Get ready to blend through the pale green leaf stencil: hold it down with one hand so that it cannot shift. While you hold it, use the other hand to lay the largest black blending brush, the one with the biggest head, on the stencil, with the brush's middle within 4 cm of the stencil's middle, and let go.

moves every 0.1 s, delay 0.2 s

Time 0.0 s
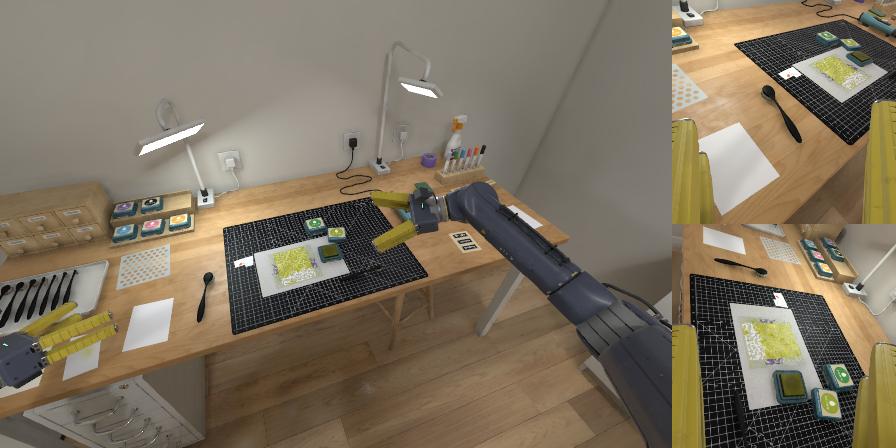C541 R521621388407534513501468595110e615613304 L373634331542531585590472466110e351617194

hold
Le493490500
Le483475500
Le477465502
Le477463504
Le480466506
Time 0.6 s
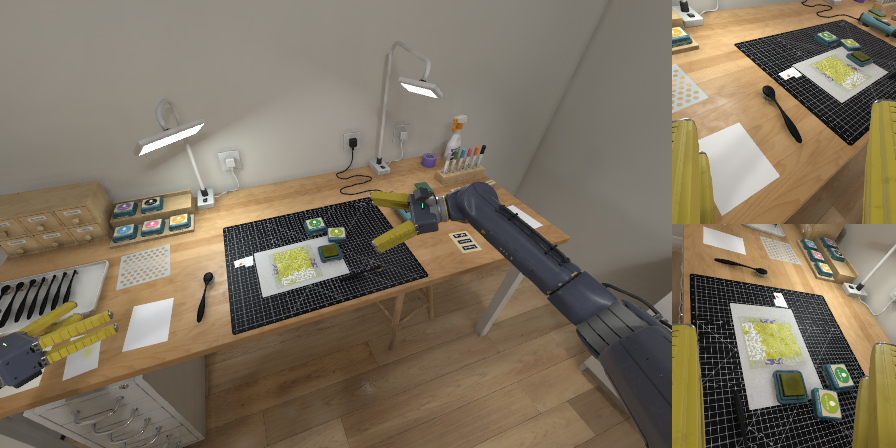C541 R521621388407534513501468595110e615613304 L373634331542532585590472466110e345608194

Le483470506
Le486474507
Le489478507
Le491481506
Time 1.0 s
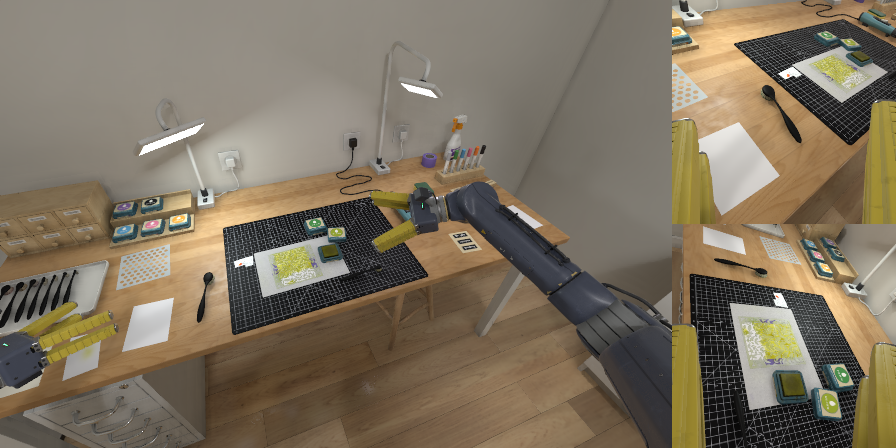C541 R521621388407534513501468595110e615613304 L373634331542531585590472466110e338595197

Le492484506
Le493486506
Le494488505
Le495489505
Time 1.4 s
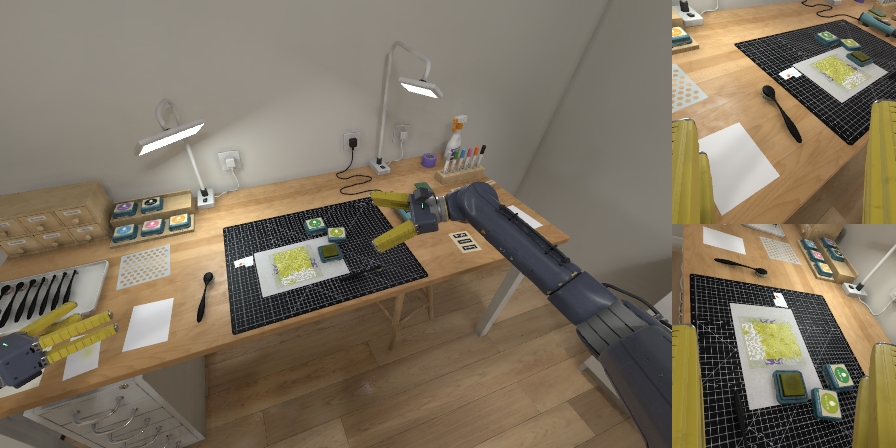C541 R521621388407534513501468595110e615613304 L373634331542531585590472466110e335588200

Le496490505
Le496490505
hold
Le497492504
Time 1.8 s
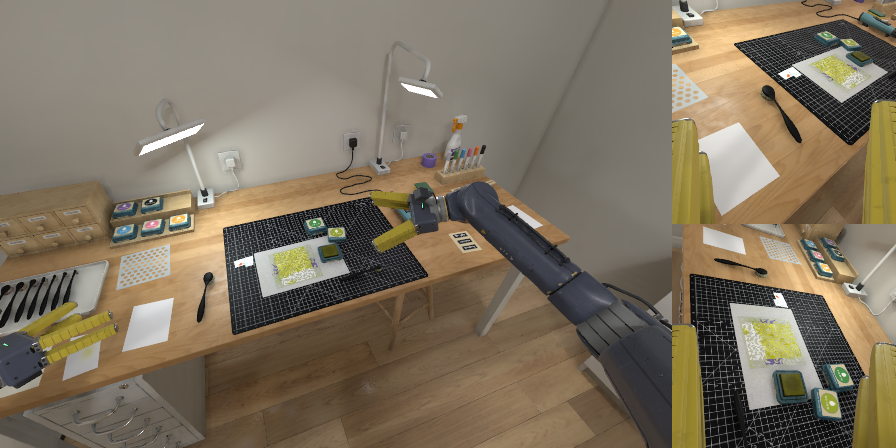C541 R521621388407534513501468595110e615613304 L373635330542532585590472466110e333584201

Le496490505
hold
Le497492504
R500500500500500500460 L500500500500500500460
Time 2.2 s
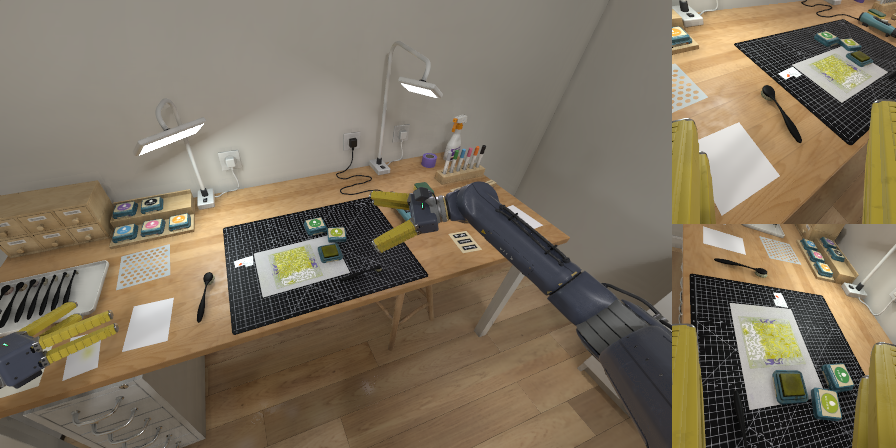C541 R521621388407534513501468595110e615613304 L373634330542532585590472466110e331581203

R497503502499502499460 L502502504499499501460e497493508
R492506503498504498460 L504504508498498502460e497497511
R485510506496506497460 L507507514496497503460
R481514508494508496460 L510509519494496503460
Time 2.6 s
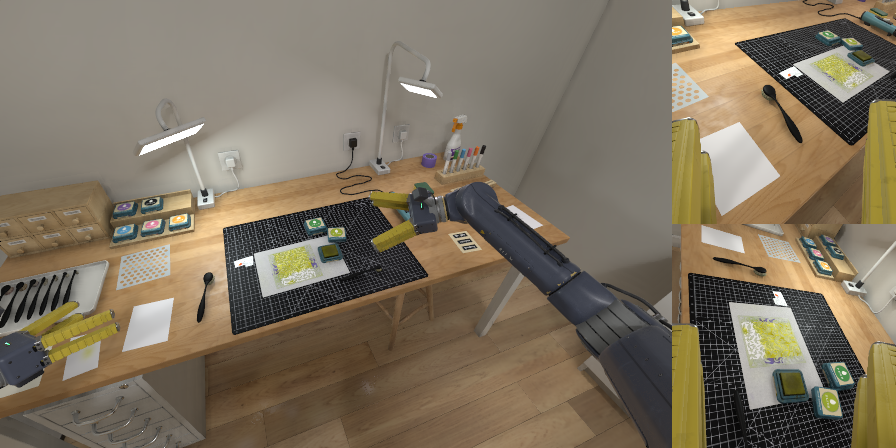C541 R519623389408535515503469595099e614614305 L374635332541533585591473467099e330578206

R479516509494510495464 L511510521493496504464
R481515508494509495500 L510509520493496504500
R484512507495508496500 L509508517494496504500
R485511506496507497500 L508508516495496504500
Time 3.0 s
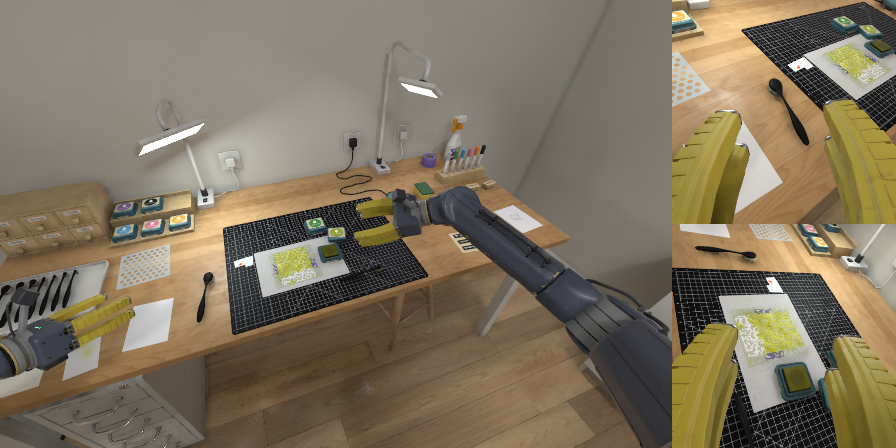C541 R511629392412543522513477596057e611613308 L378639340534543584594475475051e329579217

R485511505496507497500 L508508516495496504500e502511520
R484512506495508496500 L509509518494496504500e504519520
R482514508495509495500 L511511521493495504500e508529521
R480516509494510495500 L512511523492495504500e513538522
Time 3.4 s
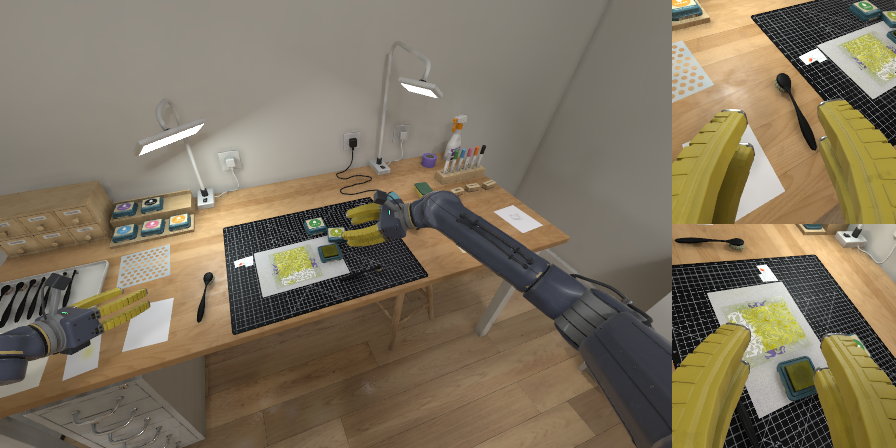C541 R505633395417548528522483596051e607613311 L382643347526550582596479482051e330584226

R477518510493511494500 L514513526491494505500e518546527
R473521512492513493500 L517516531490493506500e524549538
R467517512493512494500e461509512 L517515531490493507500e525543542
R469505508497507496500e449532498 L512510522493495505500
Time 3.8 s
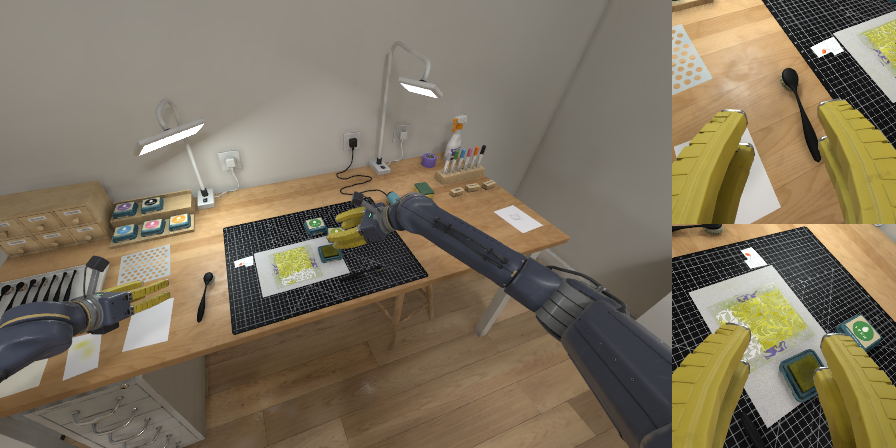C541 R495641399426558535536490593051e598612317 L388649359516562577598484493051e337602238

R481500505499504497500e441551482 L506505511496497503500
R499509502497505498500e439556470 L504503507498498502500
R506516502496506498500e450542474 L504503507498499502500
R503513502497505498500e465523484 L504504507498499501500
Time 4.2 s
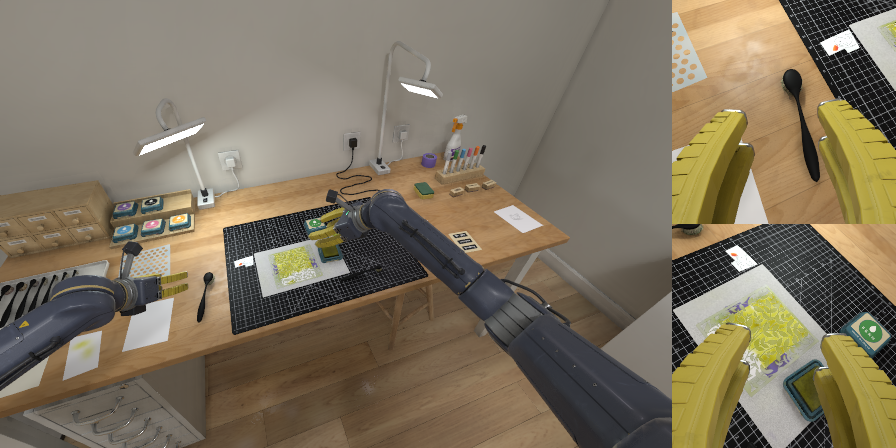C541 R487643402432563538543493590051e576628312 L391652365508568573599489499051e343610248

R496507502498504498500e473511493 L503504507497498501500
R494506502498503498500e474508495 L504504507497498501500
R494506503499503498500e472507495 L504503507498498502500
R494505503499503498500e471506494 L503503507498498502500
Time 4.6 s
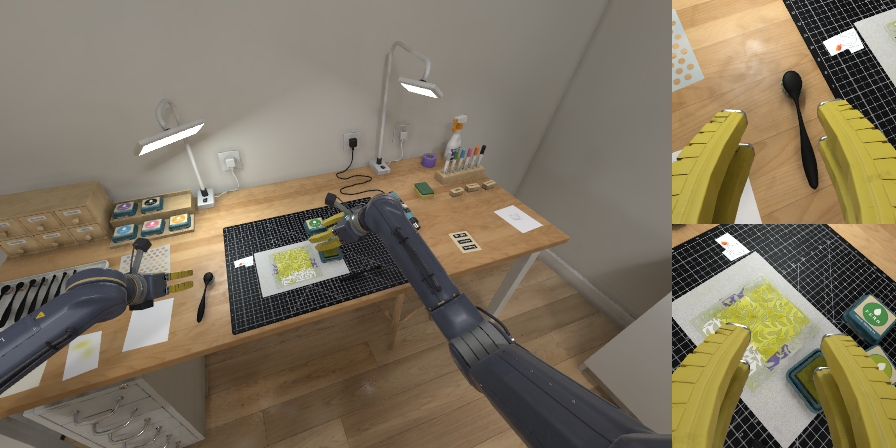C541 R486647403435566539548496588051e563635307 L393653368506571570600491501051e346613252

R493506503498504497500e467506494 L504504508497498502500
R485512506495508496500e445503492 L508508516495497503500
R476518510493511494500e425497491 L512512523493495504500
R476518508493510494500e433492492 L512511522493495504500
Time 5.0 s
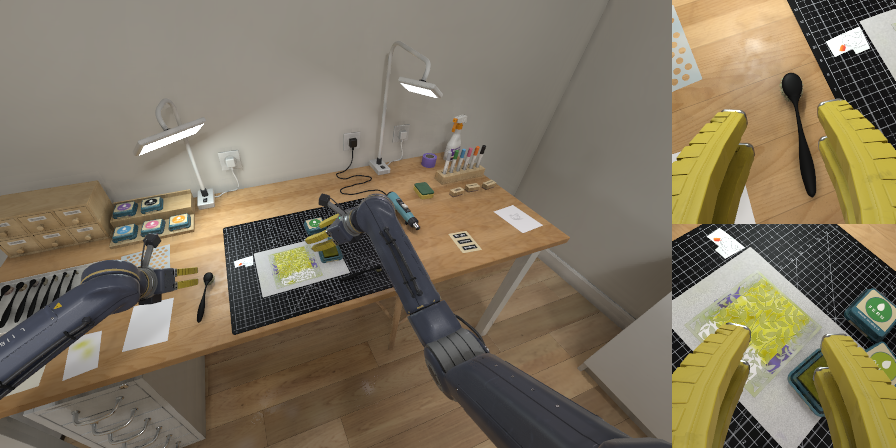C541 R483650405440569540554497584051e547637305 L395655373501574567600495505051e350616259

R484512505495508495500e456492495 L509506515495496504500
R493506502498505497500e478495497 L505502508
R497502501
hold
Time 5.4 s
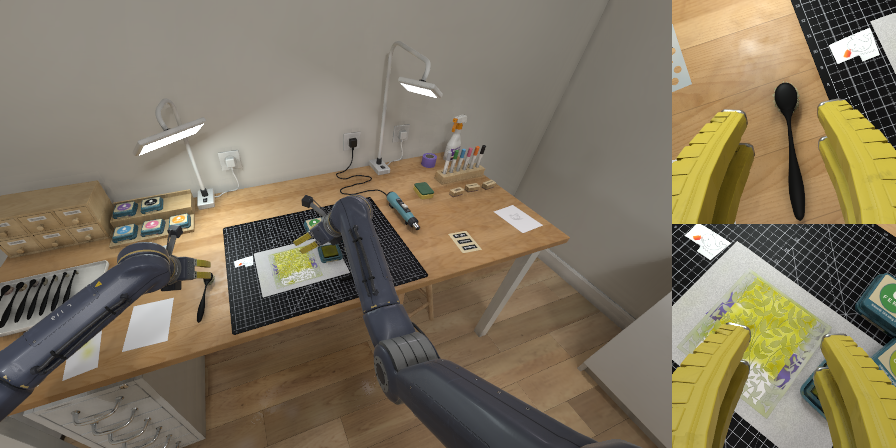C541 R475656407448576540562501578051e527634303 L399658379494579561599500510051e358621270

hold
R500507498500500500460 L500504498499500500500
R500516496500500500460 L500507497497500500481
R500530492500500500460 L501513495495500499500
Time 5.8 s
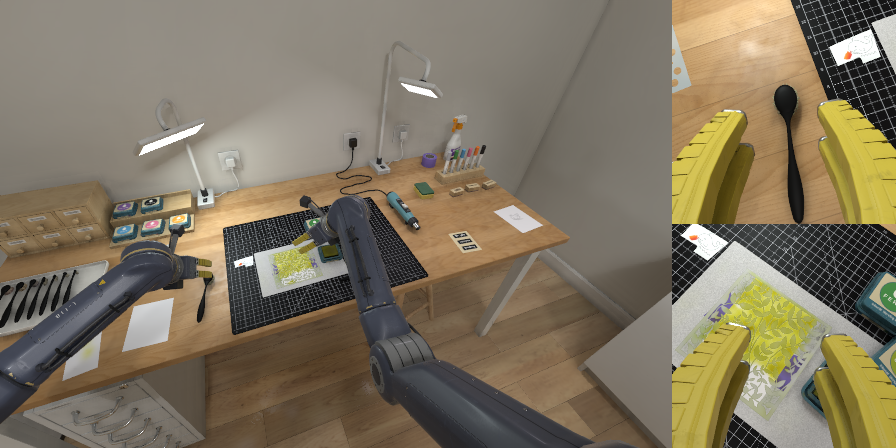C541 R475657407449576541563500578051e527635302 L399659379494579561599500510051e358621270

R500539490 L501517494494499499500
R501541488 L502523491492499499500
R501535491500500500460 L502527490491499499500
R500525494500500500467 L502527489490499499500
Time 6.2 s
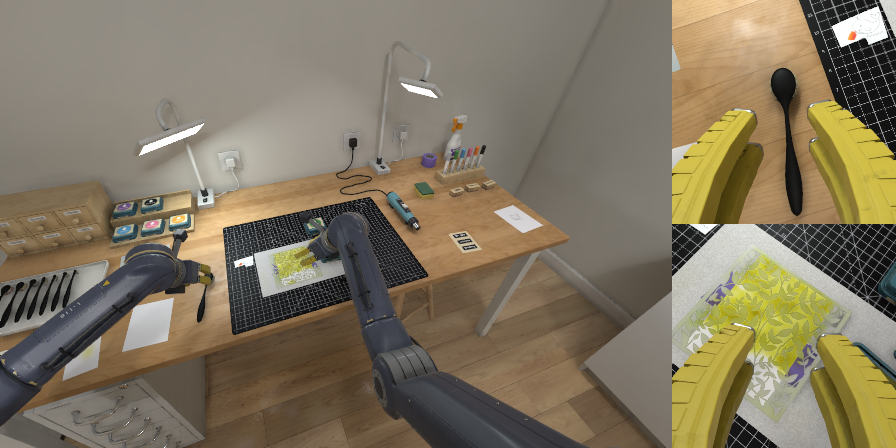C541 R475671403449576541562500578033e528640297 L399666377494584554599500511033e359622270

R501516496 L502526490491499499500
R501509498 L502522493493500499500
R501505499 L501519495495500499500
R500503500 L500513498
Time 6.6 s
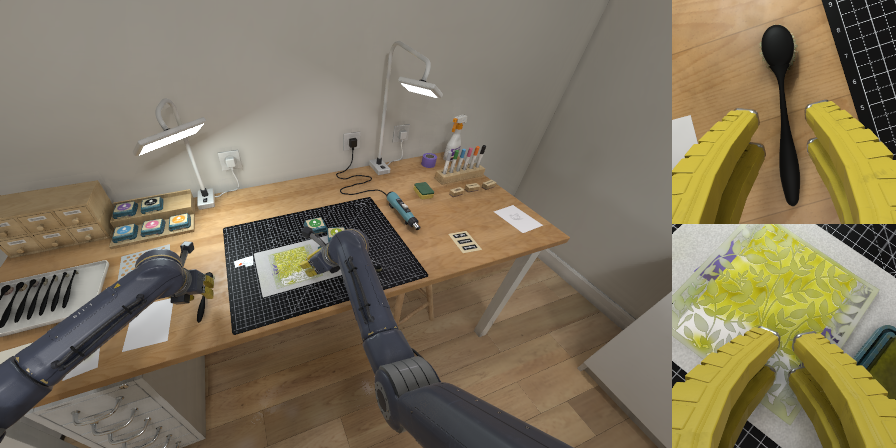C541 R476679401449576541562500578000e529642295 L400677373495590543599500512033e362623272

R500503499 L500509499
R500503500 L500505500
L500503500
hold
